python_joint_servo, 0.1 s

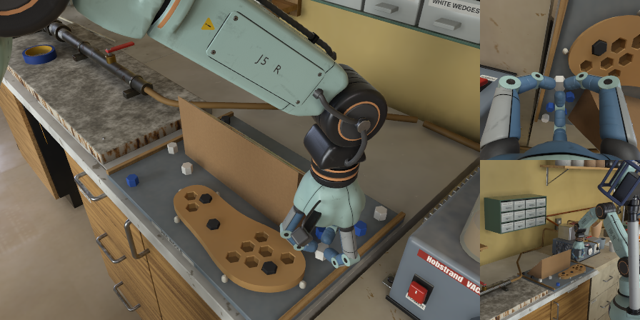R joints 37 29 93 6 52 -102, 416 -318 61, 0 -1 -100, 47 89 -1, 14, tips 0 -16 132, 13 7 132, -13 7 132. Torso joints 271. Base. Camera 17 -454 554, 64 46 -62, 57 -82 -2
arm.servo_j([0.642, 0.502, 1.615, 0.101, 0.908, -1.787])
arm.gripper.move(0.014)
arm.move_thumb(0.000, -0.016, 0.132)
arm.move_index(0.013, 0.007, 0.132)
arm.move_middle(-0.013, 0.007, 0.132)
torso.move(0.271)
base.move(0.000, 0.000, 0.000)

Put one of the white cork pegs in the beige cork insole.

arm.servo_j([0.673, 0.416, 1.772, 0.109, 0.849, -1.758])
arm.gripper.move(0.000)
arm.move_thumb(0.000, -0.012, 0.129)
arm.move_index(0.007, 0.003, 0.128)
arm.move_middle(-0.007, 0.003, 0.128)
